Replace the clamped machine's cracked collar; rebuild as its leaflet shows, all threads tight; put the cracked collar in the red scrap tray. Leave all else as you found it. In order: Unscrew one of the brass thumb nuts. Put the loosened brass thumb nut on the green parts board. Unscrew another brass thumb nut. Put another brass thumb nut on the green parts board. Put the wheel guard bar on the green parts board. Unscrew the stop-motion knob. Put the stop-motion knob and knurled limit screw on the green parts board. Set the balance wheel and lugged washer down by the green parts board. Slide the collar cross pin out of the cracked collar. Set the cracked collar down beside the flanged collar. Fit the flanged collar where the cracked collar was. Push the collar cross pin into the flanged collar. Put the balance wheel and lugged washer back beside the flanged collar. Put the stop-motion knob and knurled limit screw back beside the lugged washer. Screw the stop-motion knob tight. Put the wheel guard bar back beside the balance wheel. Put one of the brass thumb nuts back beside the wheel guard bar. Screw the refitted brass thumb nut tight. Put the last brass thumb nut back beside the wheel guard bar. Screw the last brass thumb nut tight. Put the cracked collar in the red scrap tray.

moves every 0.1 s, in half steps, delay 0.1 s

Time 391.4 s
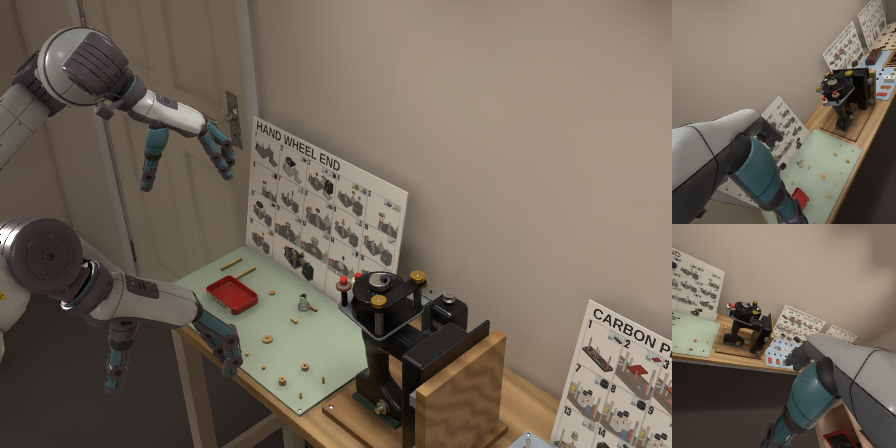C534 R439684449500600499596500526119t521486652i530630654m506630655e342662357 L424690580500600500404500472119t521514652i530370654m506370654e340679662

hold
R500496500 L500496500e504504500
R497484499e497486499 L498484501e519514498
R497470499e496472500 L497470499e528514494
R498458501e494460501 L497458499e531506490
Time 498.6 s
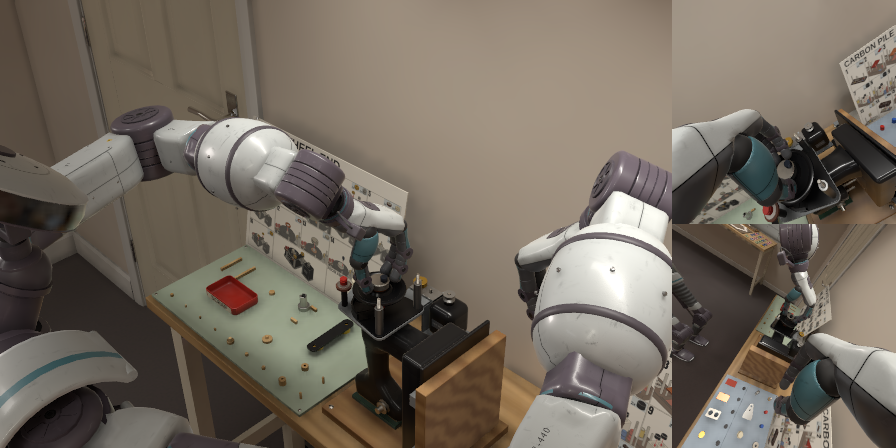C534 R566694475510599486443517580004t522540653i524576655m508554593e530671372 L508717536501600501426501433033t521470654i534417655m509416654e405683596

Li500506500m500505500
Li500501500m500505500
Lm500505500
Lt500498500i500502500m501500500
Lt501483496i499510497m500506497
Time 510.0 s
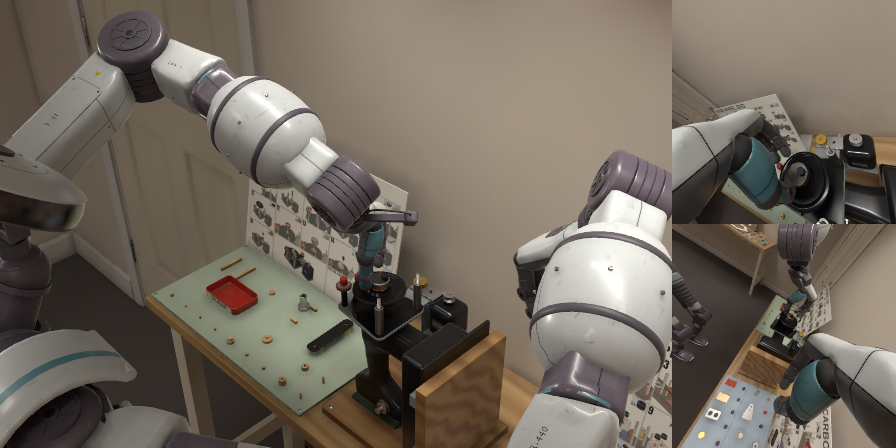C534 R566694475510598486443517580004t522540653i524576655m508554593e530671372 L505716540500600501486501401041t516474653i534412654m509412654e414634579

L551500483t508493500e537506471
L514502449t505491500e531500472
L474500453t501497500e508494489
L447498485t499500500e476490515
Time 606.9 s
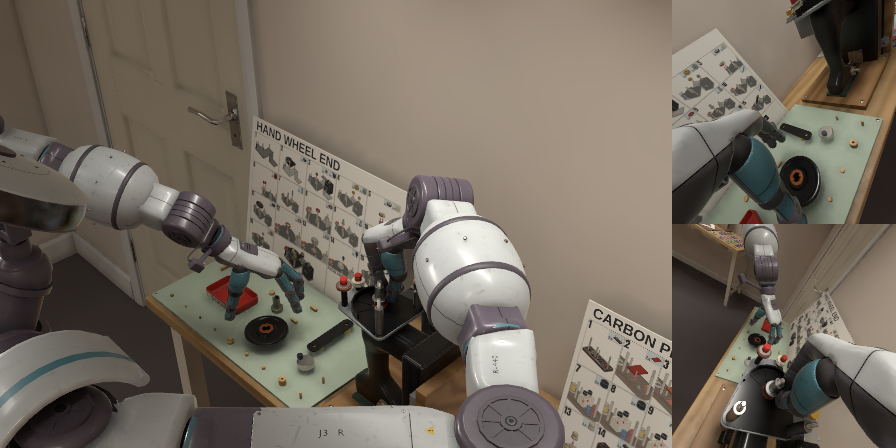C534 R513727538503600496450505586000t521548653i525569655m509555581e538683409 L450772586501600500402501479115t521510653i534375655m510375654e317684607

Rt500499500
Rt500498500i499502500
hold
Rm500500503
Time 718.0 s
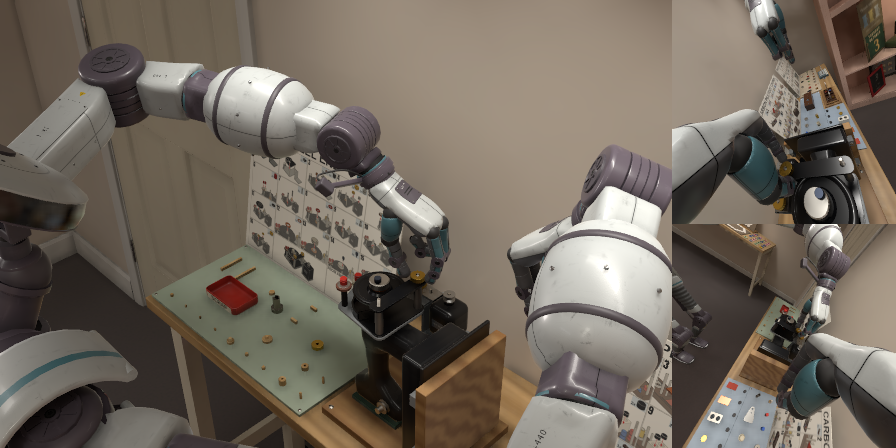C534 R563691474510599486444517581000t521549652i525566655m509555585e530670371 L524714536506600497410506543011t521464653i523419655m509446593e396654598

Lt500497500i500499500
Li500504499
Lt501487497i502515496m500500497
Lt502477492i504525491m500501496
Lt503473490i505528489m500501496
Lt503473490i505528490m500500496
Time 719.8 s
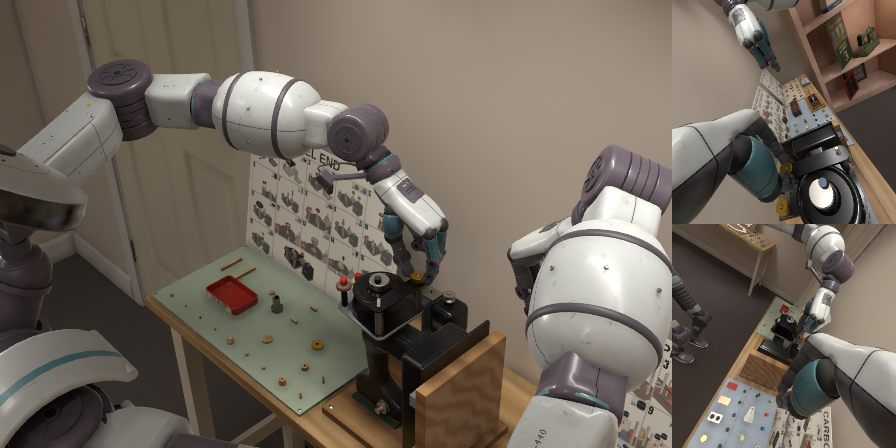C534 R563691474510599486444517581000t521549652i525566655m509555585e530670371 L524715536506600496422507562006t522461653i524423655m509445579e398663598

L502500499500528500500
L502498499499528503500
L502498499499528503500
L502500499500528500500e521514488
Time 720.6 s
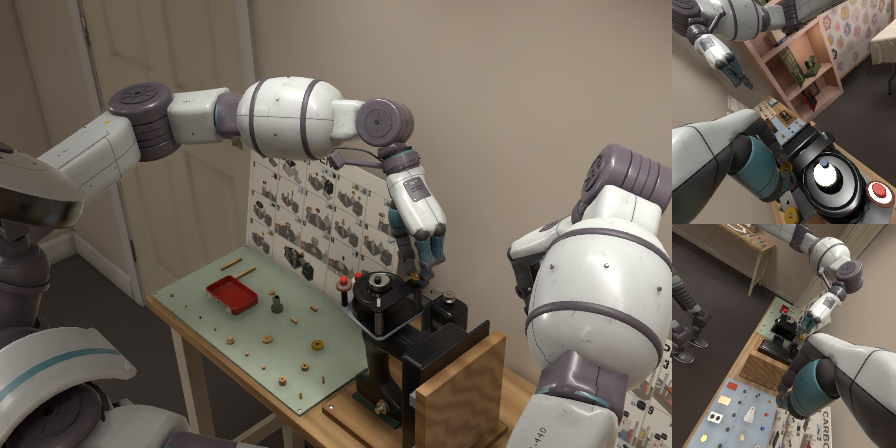C534 R563691474510599486444517581000t521549652i525566655m509555585e530670370 L524715536504600494452507587006t526460653i524423655m509445579e407672595

L501500497500528500500t497474491i505527489m500499500
L499500498500520500500
hold
hold
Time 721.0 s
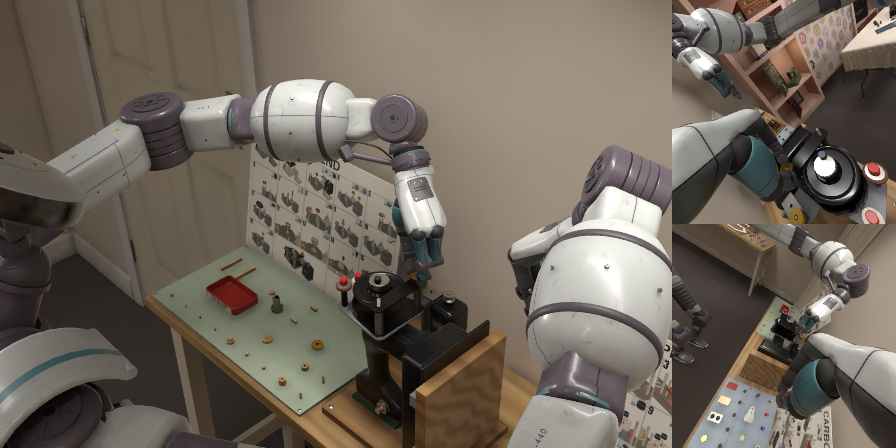C534 R563691474510599486444517581000t521549652i525566655m509555585e530670371 L524715536503600493467507594006t527460653i524423655m509444579e411675592

Lt495474490
Lt495479493i502522492
Lt498492498i501509498
Lt501500500i501500500
Lt501501500i502499500
Li501499500
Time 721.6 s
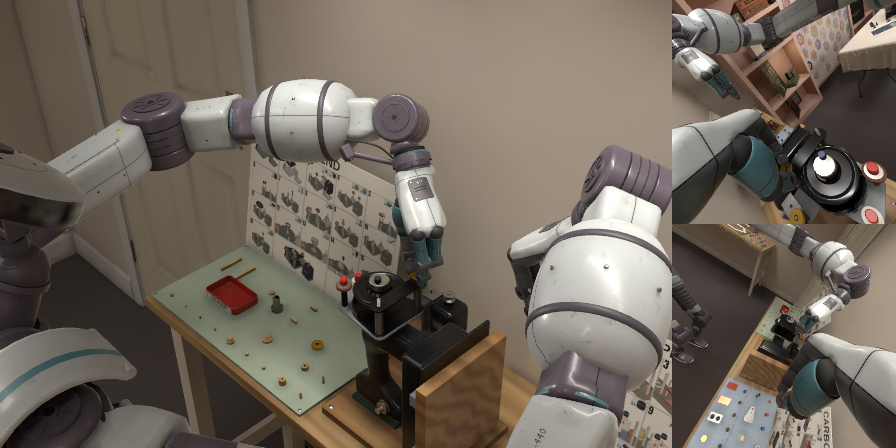C534 R563691474510599486444517581000t521549652i525566655m509555585e530670371 L524714536502600494468507595008t527461653i524422655m509444579e412675592

Lt500500499
Lt500502500i500498500
Lt498505500i499495499m500501503
Lt496506500i498495499m500502508
Lt495503500i498497500m500502509
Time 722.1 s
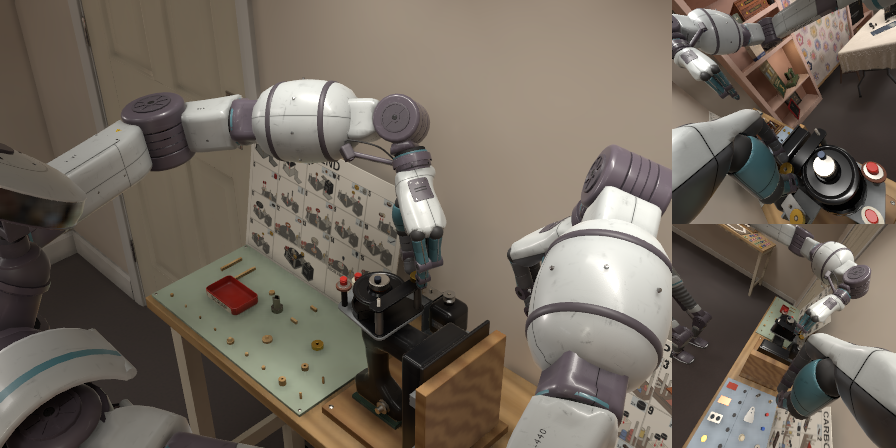C534 R563691474510599486444517581000t521549652i525566655m509555585e530670370 L524715535502600494469507595013t527465653i525419655m509444580e412675592

Lm500500509
hold
hold
L500492500t499502500i499498500m500500502
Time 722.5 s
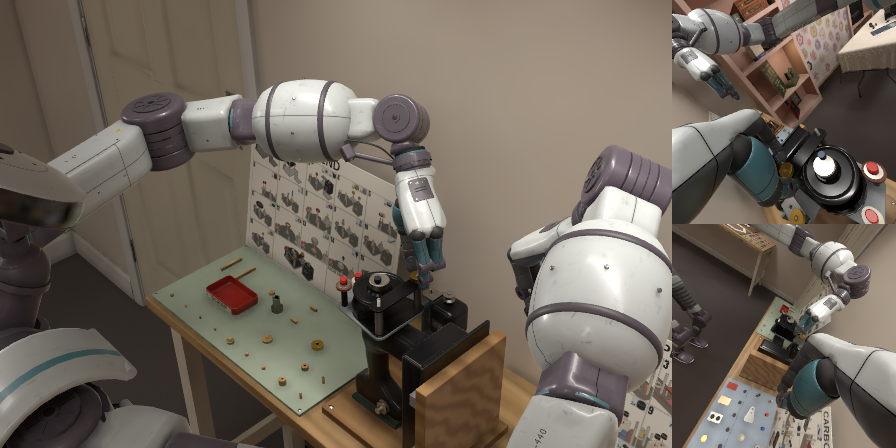C534 R563691474510599486444517581000t521549652i525566655m509555585e530670370 L524715535502600494469507595017t522468653i523416655m509446591e412675592

L500482500t499503500i499497500e500484500
L500472500
L498468501
L494460505
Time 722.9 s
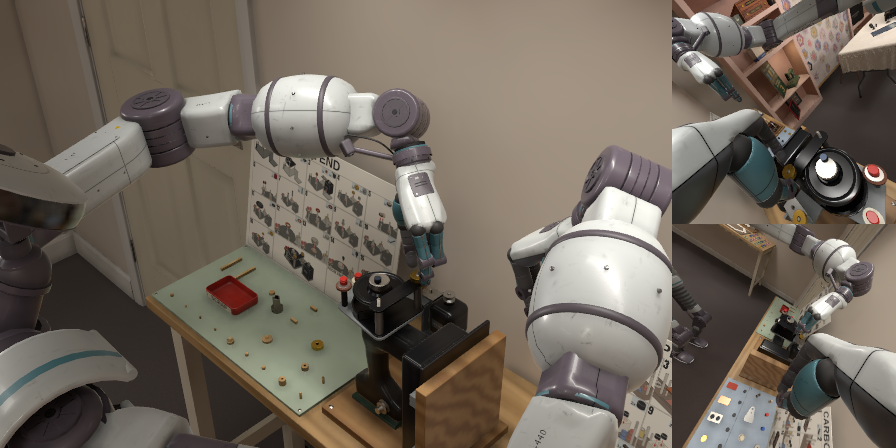C534 R563691474510599486444517581000t521549652i525566655m509555585e530671371 L524712536502600494469507595020t521470653i522413655m509446592e412672592

L487456515500498500500
L467466538500492500500e460480523
L444480559501488502500e432486538
L427492576501486502500e409492547
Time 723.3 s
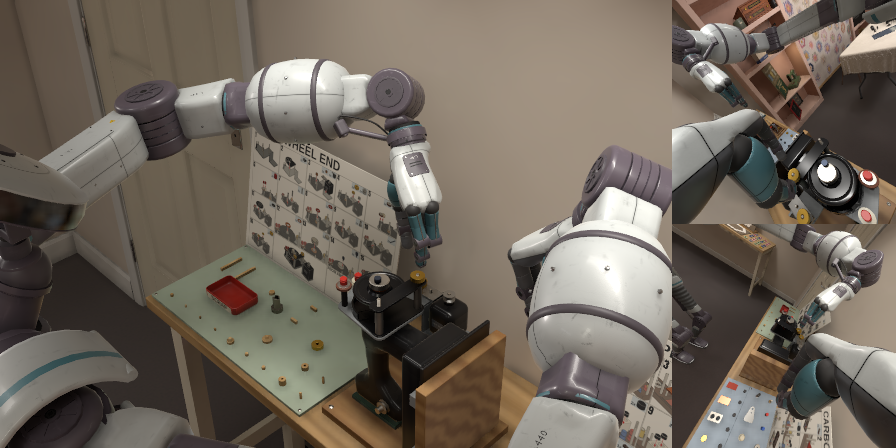C534 R563691474510599486444517581000t521549652i525566655m509555585e530670371 L521703539502600494467507594021t521471653i522413655m509446593e408669593

L422494578500486500500e408500545
L425494579500484500500e402498541
L426498579501484502500e404504536
L426498579501484502500e406502531
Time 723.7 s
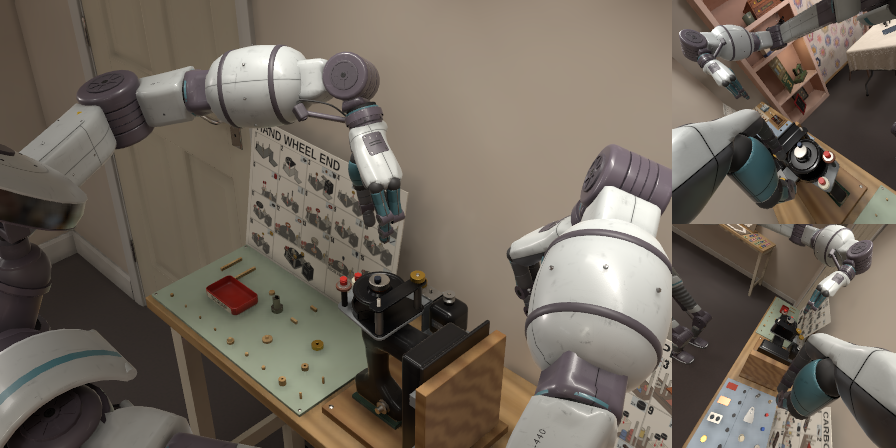C534 R563691474510599486444517581000t521549652i525566655m509555585e530670371 L506702554503600495457506590021t521471653i522413655m509446593e389668603

L425508577499484503500e404508527
L426522574499482503500e409512523
L433542569501482502500e407522519
L447568556501482502500e423530514
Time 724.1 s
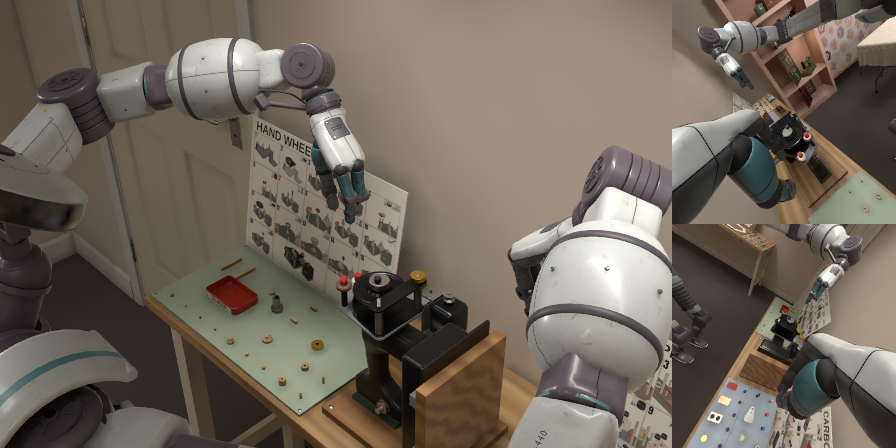C534 R563691474510599486444517581000t521549652i525566655m509555585e530670371 L490704570503600495446506584021t521471653i522413655m509446593e369669608

L461586540501482502500e438530509
L475602523501484502500e454536506
L487606510501486502500e469538504
L493612503501486502500e477542502
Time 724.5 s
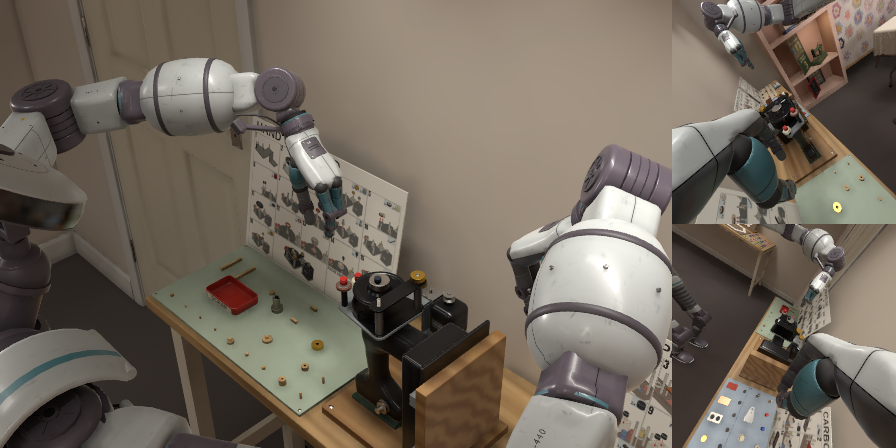C534 R563691474510599486444517581000t521549652i525566655m509555585e530670371 L481720579503600496436505577021t521471653i522413655m509446593e356676611

L496606502502486499500e478538501
L495608503502486499500e480538500
L493606503502488499500e482540500
L494600501500488500500e488536499
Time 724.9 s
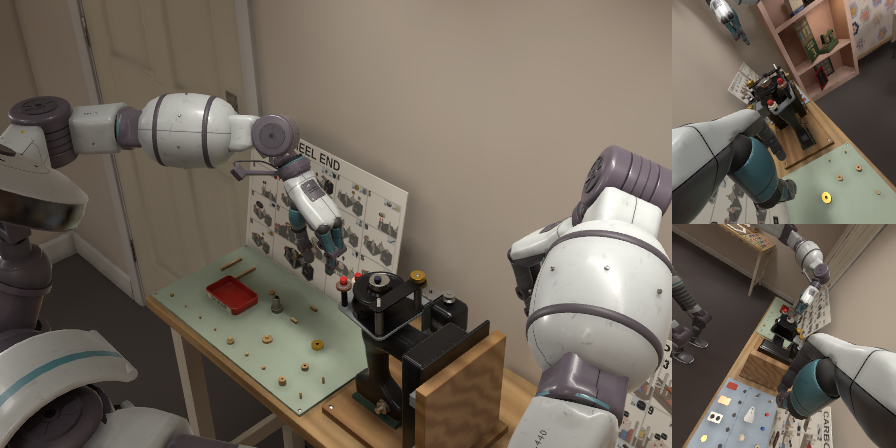C534 R563691474510599486444517581000t521549652i525566655m509555585e530670371 L480743580502600497429504570021t521471653i522413655m509446593e352684611

L496594500500490500500e490534498
L496582502502492499500e495530498
L498570501502492499500e495526498
L498562501502492499500e495522498
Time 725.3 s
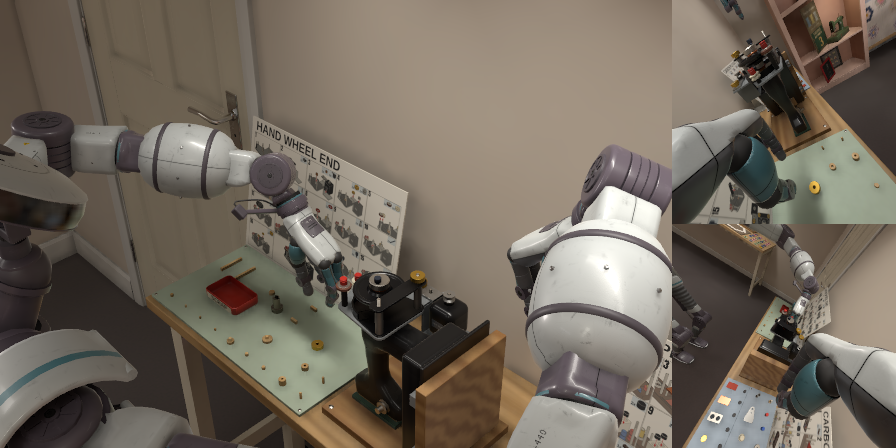C534 R563691474510599486444517581000t521549652i525566655m509555585e530670371 L479762580502600497424503565021t521471653i522413655m509446593e350691610

L498550501e496518497
L498538501499496498500e499516498
L500530500500498500500
L499518498
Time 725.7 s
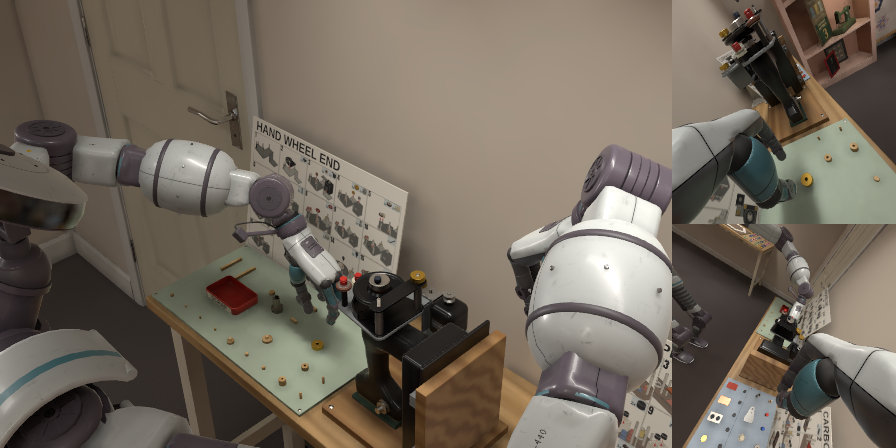C534 R563691474510599486444517581000t521549652i525566655m509555585e530670371 L479773580503600498421503561021t521471653i522413655m509446593e350695610

hold
L498500501
hold
hold
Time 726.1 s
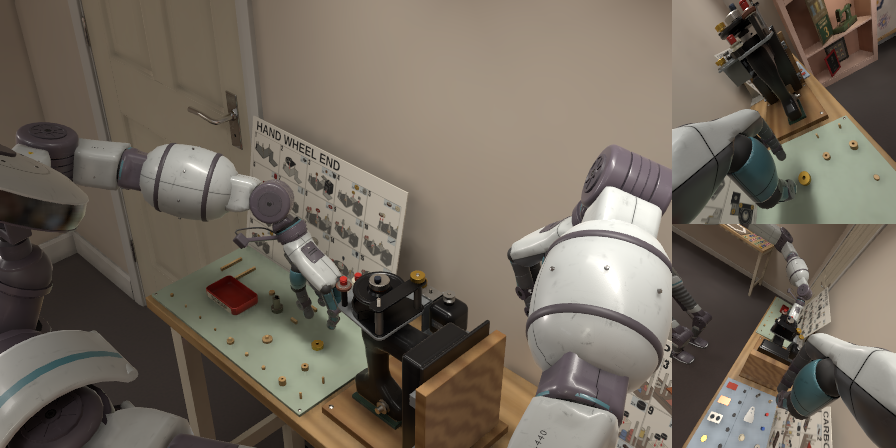C534 R563691474510599486444517581000t521549652i525566655m509555585e530671371 L479775580502600498421503561021t521471653i522413655m509446593e350696610

hold
L498516496
L495532494
L494544492
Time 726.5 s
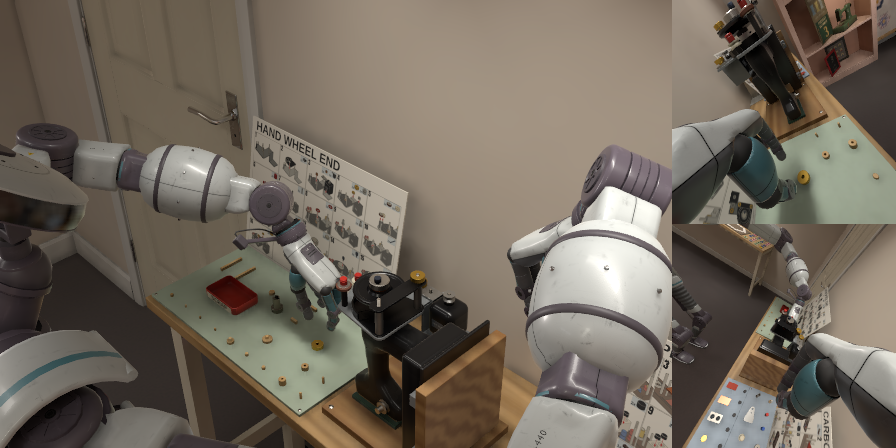C534 R563691474510599486444517581000t521549652i525566655m509555585e530671371 L478777580502600498421503561021t521471653i522413655m509446593e350696610

L495542494499500498500
L496540495e501514497
L497534499
L500526500
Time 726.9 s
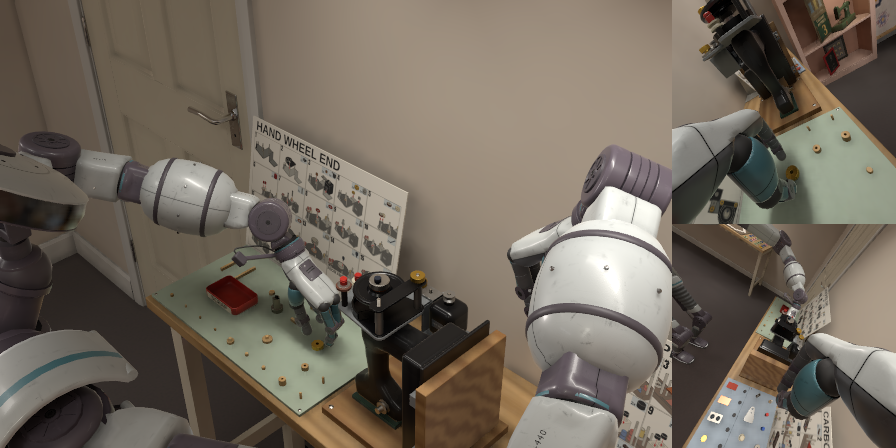C534 R563691474510599486444517581000t521549652i525566655m509555585e530671371 L477786579503600498421504561021t521471653i522413655m509446593e350701609

L500520500
L500508500
L500502500
Lt500498500i500503500
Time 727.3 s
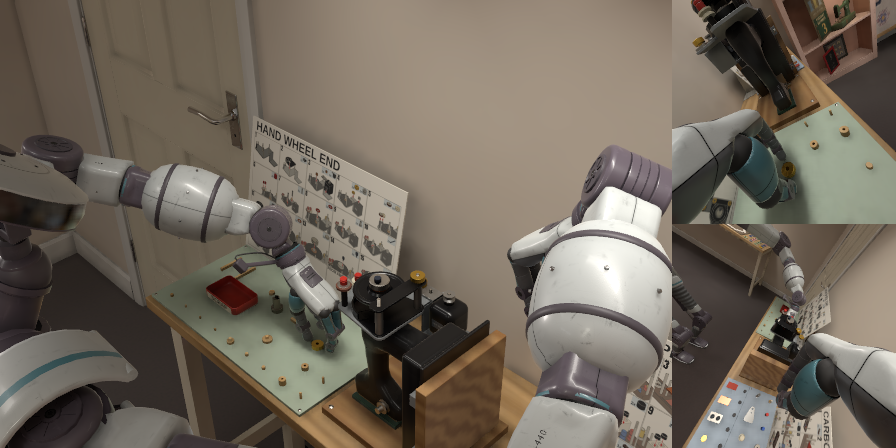C534 R563691474510599486444517581000t521549652i525566655m509555585e530670371 L477789579503600498421504561021t521471653i522413655m509446593e351702609

Lt500495500i501506500
hold
Lt500496500i501506500
Lt500497500i501505500
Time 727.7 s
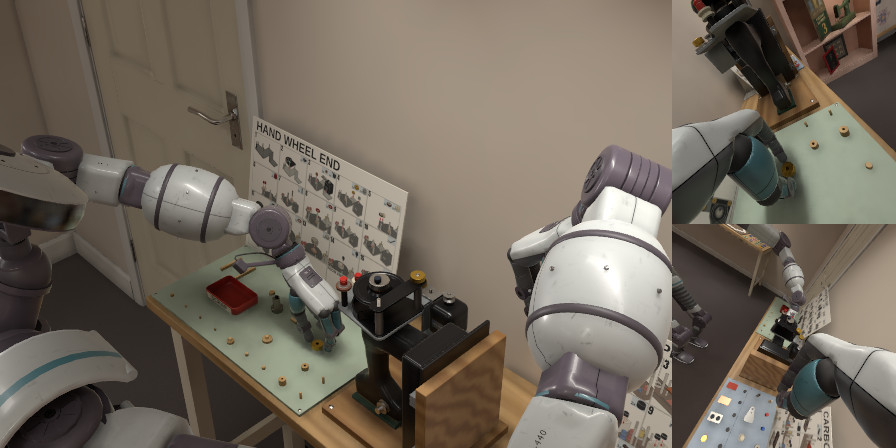C534 R563691474510599486444517581000t521549652i525566655m509555585e530670371 L477789579503600498421504561014t521466653i523418655m509446593e351702609

Lt500497500i500505500
Lt500497500i500506500
Lt500501500i500501500
Lt500497499i501505498m500500499
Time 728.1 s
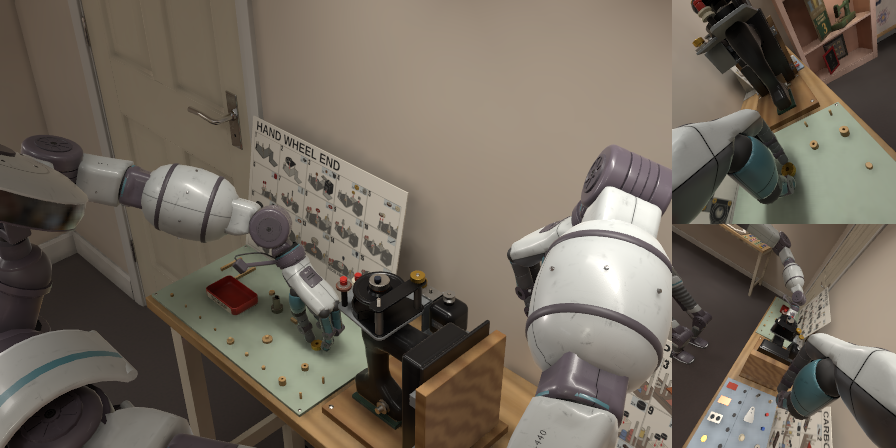C534 R563691474510599486444517581000t521549652i525566655m509555585e530670371 L477789579503600498421504561009t521464653i523423656m509446593e351702609

Lt501491498i502509497m500500496
Lt501487497i502512496
Lm500500496
Lt501487497i501511497m500500496
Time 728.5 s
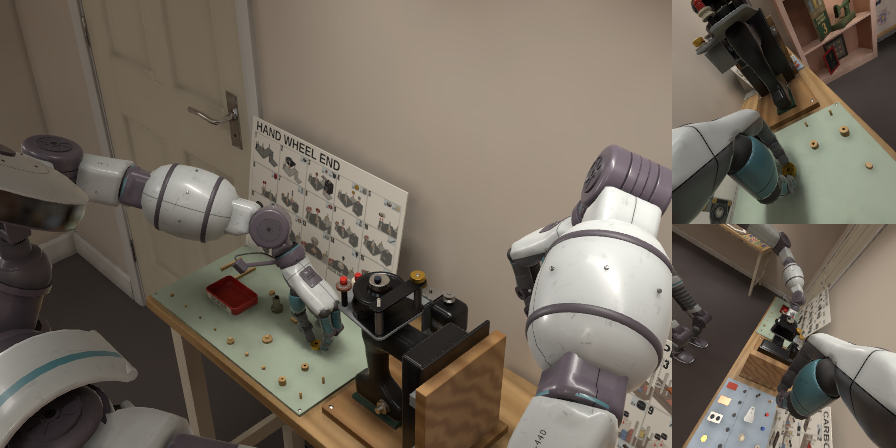C534 R563691474510599486444517581000t521549652i525566655m509555585e530670371 L477789579503600498421504561008t521464653i524425654m509446589e351702609

Li502511497m500500496
Lt502487497i502512497m500500496
L500498500m500500496
L500482500
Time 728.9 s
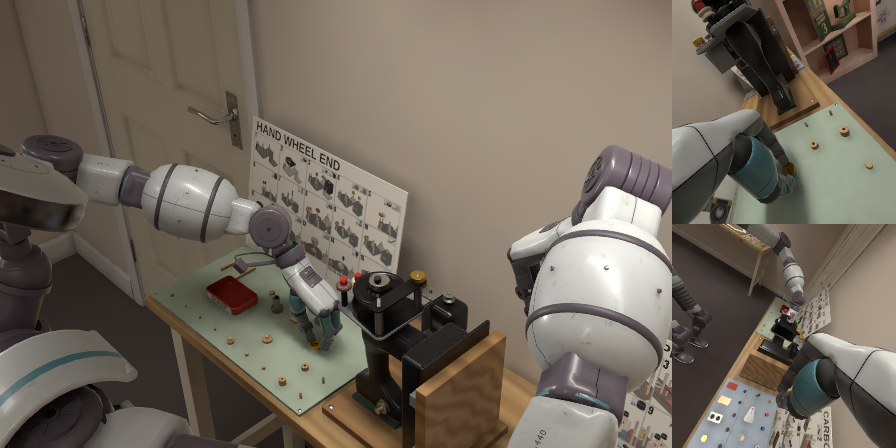C534 R563691474510599486444517581000t521549652i525566655m509555585e530670371 L477789579503600498421504561007t521463653i524425655m509446584e351702609

L500462500m500500496
L499436498t501489497i501511496m500499497e494468505
L498418496500498500500t500495499e487458506
L498402492t499508503i499491503m499500513e486452507
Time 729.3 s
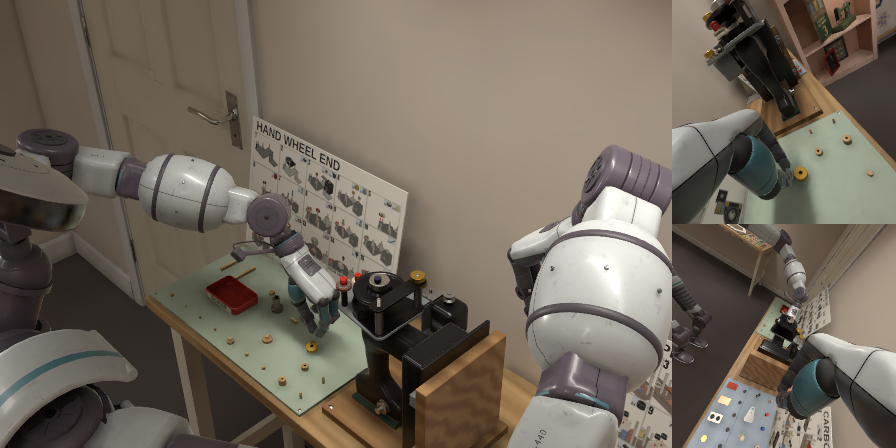C534 R563691474510599486444517581000t521549652i525566655m509555585e530670371 L477779579503600498421504561000t523453651i526436652m509445579e350699609

L497432495t499504503i499494504
Lt499501502i499496503
Lt500495500i500503500m500500503
Lt500494500i501506500
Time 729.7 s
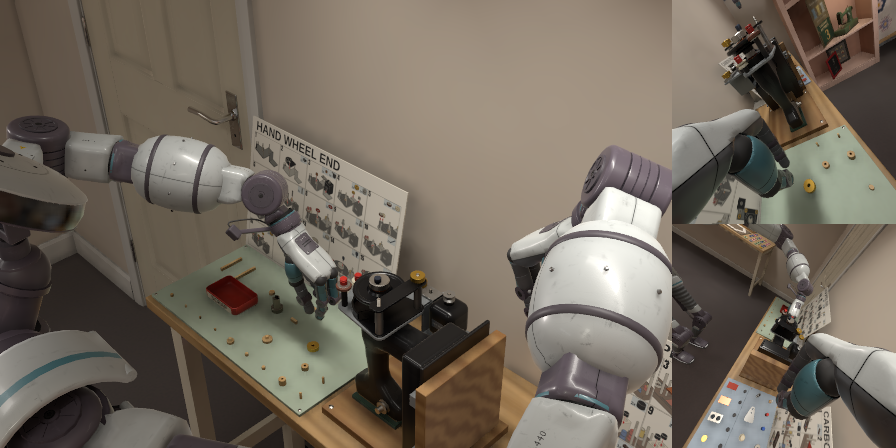C534 R563691474510599486444517581000t521549652i525566655m509555585e530670371 L477768578503600498420504560000t521456653i524430655m508445592e347693610

Lt500495500
Lt500496500
L500502500t500499500i500501500
L500514504t500505500i499494501
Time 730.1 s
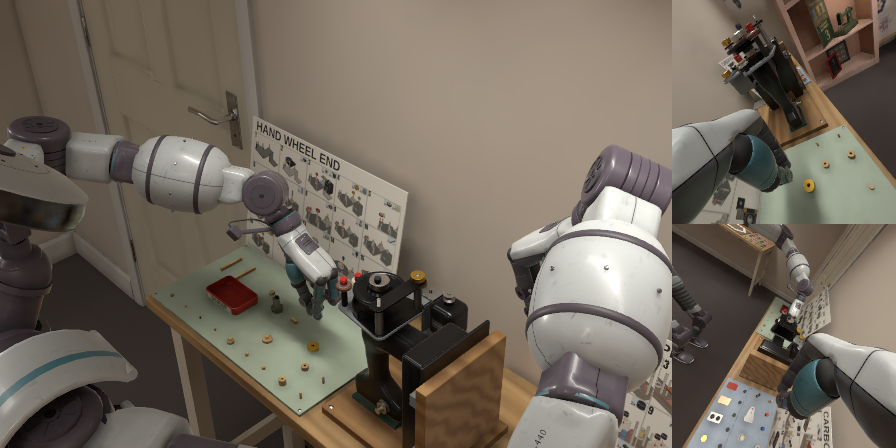C534 R563691474510599486444517581000t521549652i525566655m509555585e530670371 L477768578503600498420504561000t522452654i525434655m508446593e348693610

L497526508t500514500i498483501
L498528510t500519500i497477500
L500522509500502500500i498485498
L498518505
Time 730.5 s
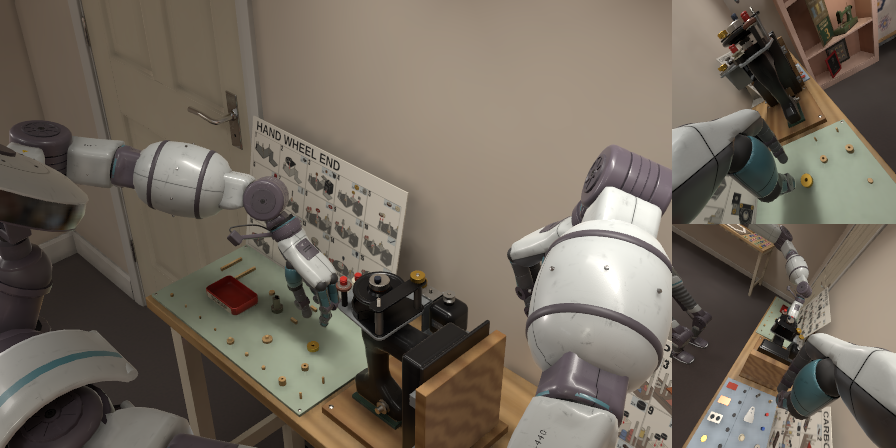C534 R563691474510599486444517581000t521549652i525566655m509555585e530670371 L477773579503600498421504561015t522467654i523416656m508446593e348695610

L499514503
L499506503
hold
hold
hold
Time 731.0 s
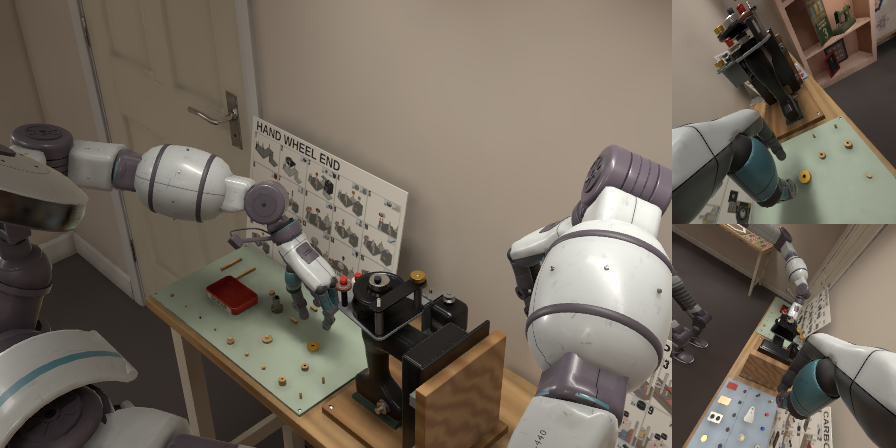C534 R563691474510599486444517581000t521549652i525566655m509555585e530670371 L476775580503600498421504561021t521471654i523413654m508446593e348696610

hold
L497516495
L493532490
L492544488e499512498
L493542490
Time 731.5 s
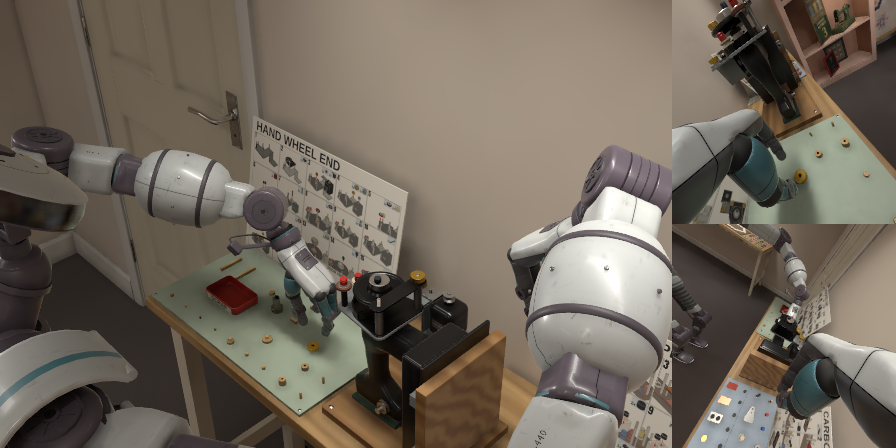C534 R563691474510599486444517581000t521549652i525566655m509555585e530670371 L476779579503600498421504561021t521471654i523413654m508446593e348698610

L495540494
L496534497
L499526498
L500520500
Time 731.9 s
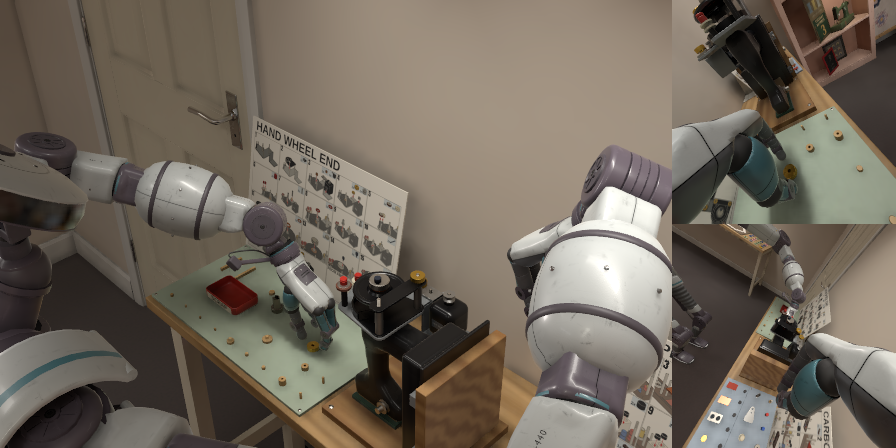C534 R563691474510599486444517581000t521549652i525566655m509555585e530670371 L475787578503600498421504561021t521471654i523413654m508446593e348701609

hold
hold
hold
Lt500495500i500502501
Lt500493500i500503501
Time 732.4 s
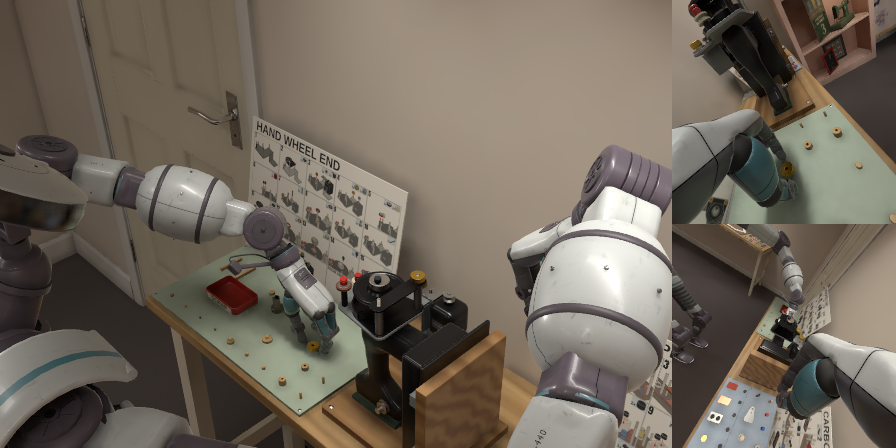C534 R563691474510599486444517581000t521549652i525566655m509555585e530670371 L475789578503600498421504561021t522471654i523413654m508446593e348702609

Li501504500
Lt500495500i501507500
Lt500495500i501506500
Lt500495500i500506500
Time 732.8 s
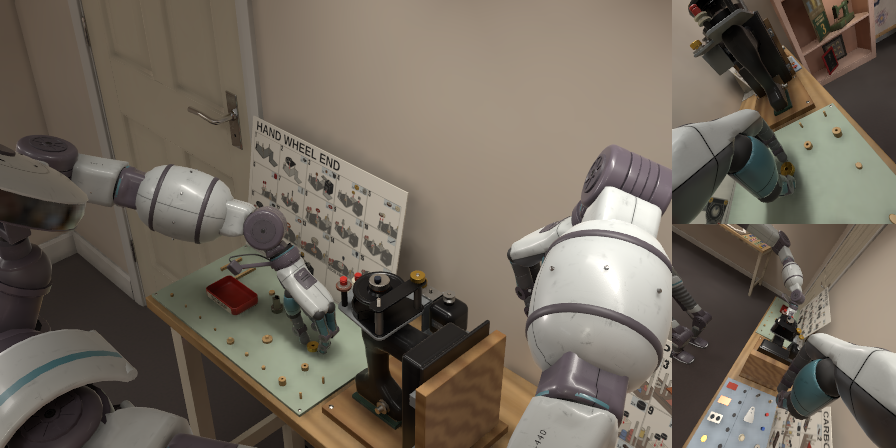C534 R563691474510599486444517581000t521549652i525566655m509555585e530670371 L475789578503600498421504561011t522464654i523419655m508446593e348702609

Lt499495500i500506500
Lt500496499i500505499
L500502500t501491497i502510497m500500497
Lt501486495i502514495m500501496
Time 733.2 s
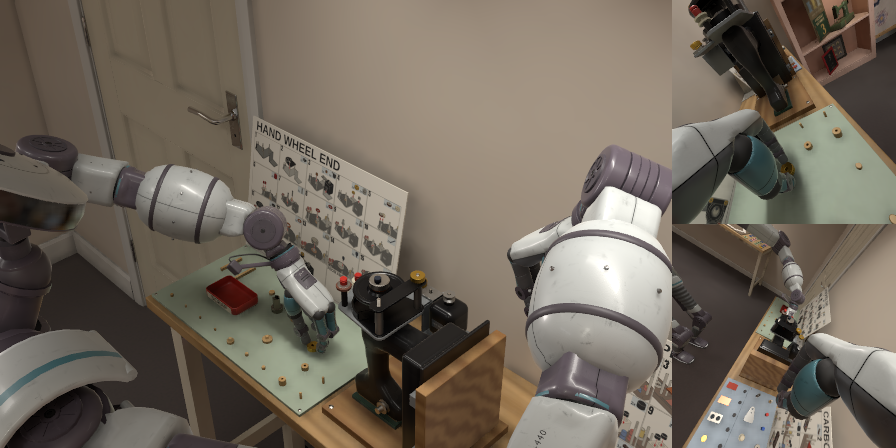C534 R563691474510599486444517581000t521549652i525566655m509555585e530670371 L475789578503600498421504561007t521461654i523422656m508446593e348702609

Lt501485495i502514495
Lt501485496i502515496m500500496
Lm500500496
Lm500500496
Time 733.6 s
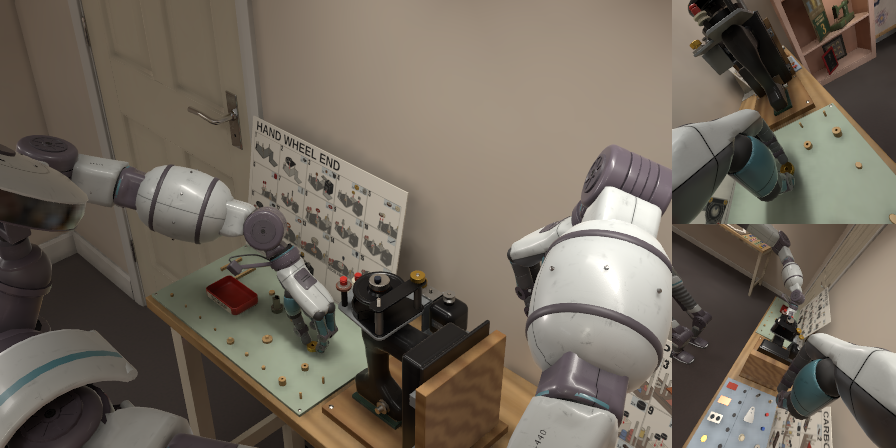C534 R563691474510599486444517581000t521549652i525566655m509555585e530670371 L475789578503600498421504561006t521461653i523423655m509446587e348702609

Lt502485496m500500496
L500490500
L500474500m500500496
L499448498e494470505
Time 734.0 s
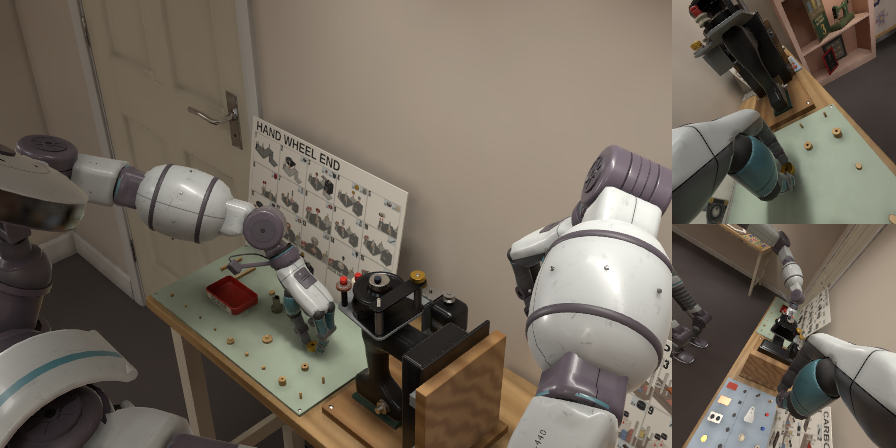C534 R563691474510599486444517581000t521549652i525566655m509555585e530670371 L475788578503600498421504561006t521461653i523423655m509446583e348702609

L498426496500498500500m500499497e490458507
L499406494e486454507
L498394492500498500500e483452506
L498386492500498500500m500499499
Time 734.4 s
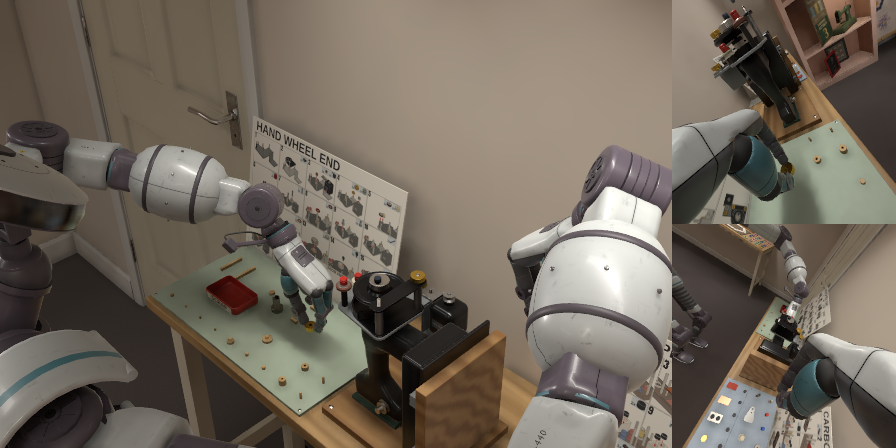C534 R563691474510599486444517581000t521549652i525566655m509555585e530671371 L474772577503600498420504561006t521461653i523423655m509445580e346695610

L498384492501496502500
L498386490e490452502
L498384490498498501500e492450502
L498386490498498501500e494452501
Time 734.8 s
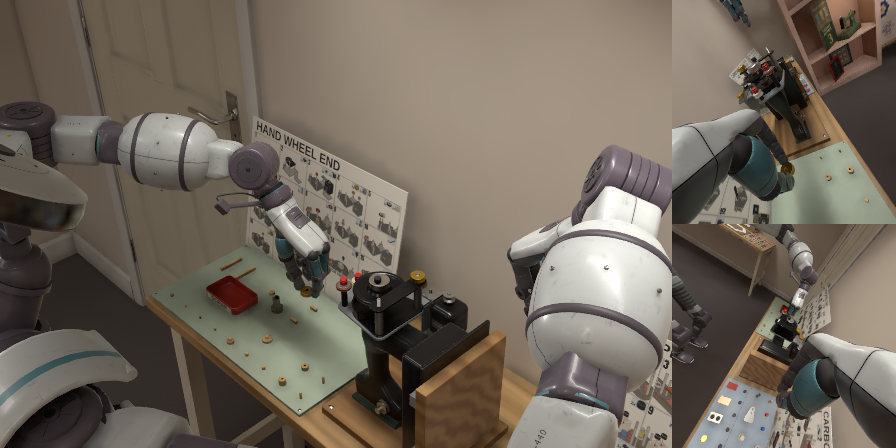C534 R563691474510599486444517581000t521549652i525566655m509555585e530670371 L474748575503600499419503559007t521461653i523423655m509444579e343685611

L498386490e496452500
L499386489500498500500
L501384488500496500500
L507392477499496503500e514452498
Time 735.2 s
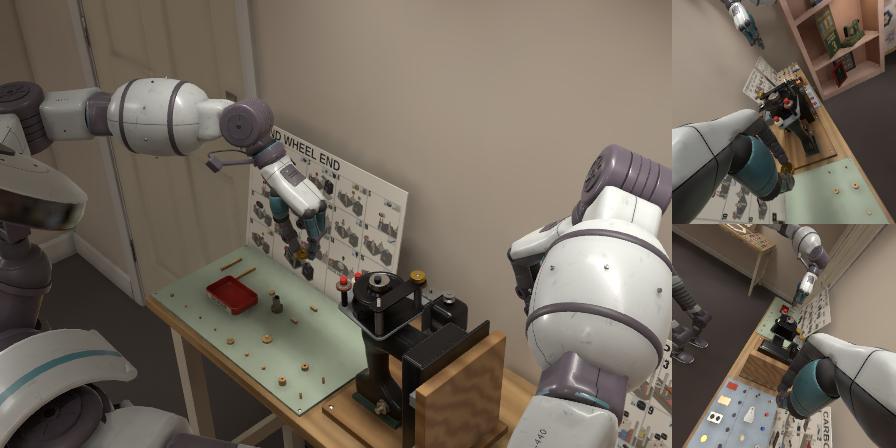C534 R563691474510599486444517581000t521549652i525566655m509555585e530670371 L474724573504600498418504557007t521461653i523423655m509444579e342675611

L519398460499496503500e530450497
L534416440e549450497
L548440423500496500500
L558464411500496500500
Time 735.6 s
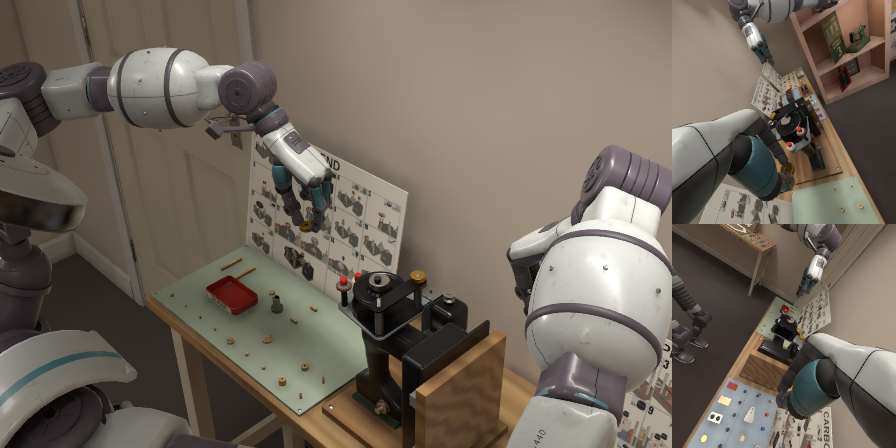C534 R563691474510599486444517581000t521549652i525566655m509555585e530671371 L478705563503600498417503555007t521461653i523423655m509444579e347666610

L562488405500496500500e581468489
L563498404500496500500
L563502404499496498500
L561504409499496498500e585476478
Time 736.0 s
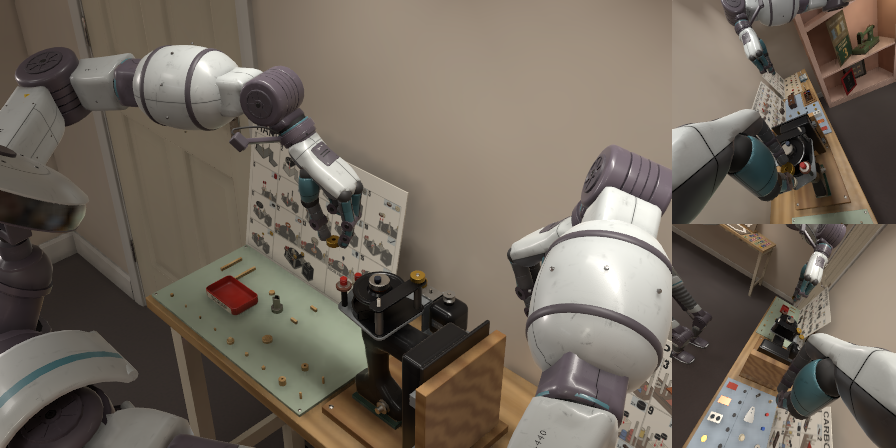C534 R563691474510599486444517581000t521549652i525566655m509555585e530671371 L491702544502600499415503552007t521460653i523423655m509444579e364659608

L556504416499496498500
L549502426
L542506434499498498500
L535512448e551492481
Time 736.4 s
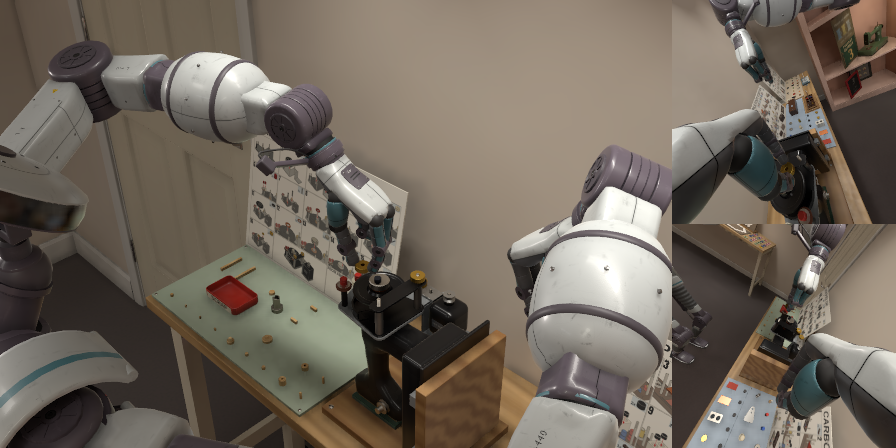C534 R563691474510599486444517581000t521549652i525566655m509555585e530671371 L503703527502600498414503551007t521460653i523423655m509444579e382654603

L525522464499498498500e537496485
L517526479
L507528490
L499520498
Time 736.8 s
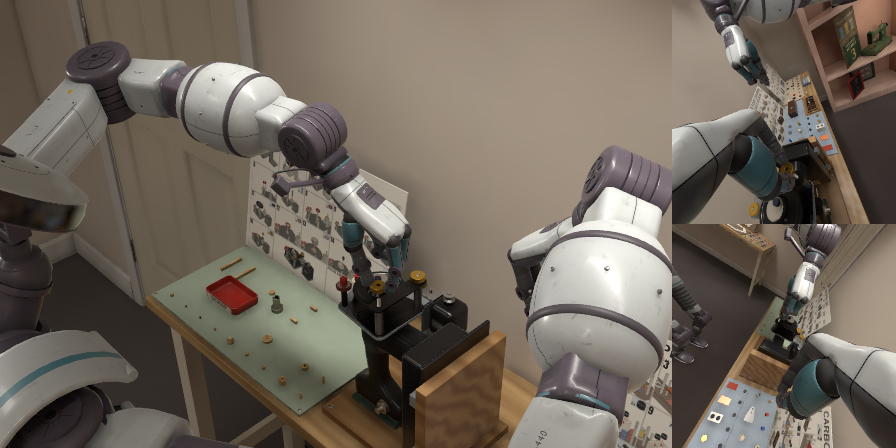C534 R563691474510599486444517581000t521549652i525566655m509555585e530671371 L507707520503600498413503550007t521460653i523423655m509444579e390654600

hold
hold
hold
L502500499
hold
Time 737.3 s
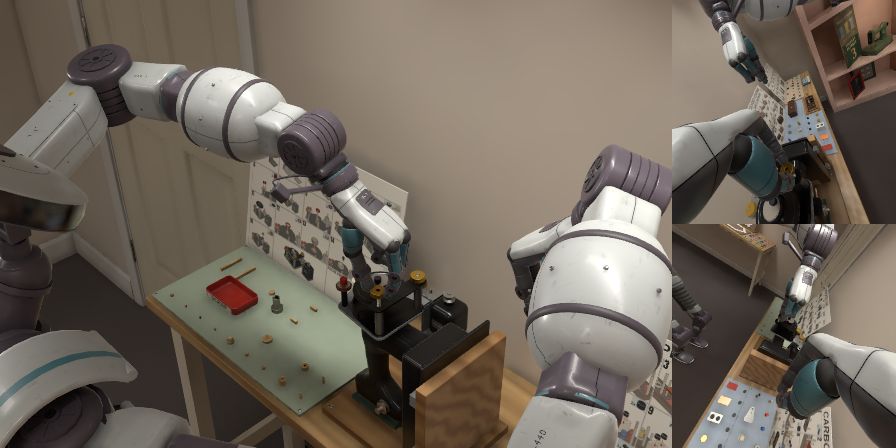C534 R563691474510599486444517581000t521549652i525566655m509555585e530671371 L507709520503600498413504550007t521460653i523423655m509444579e390655600

hold
hold
L499502503
hold
L501504502
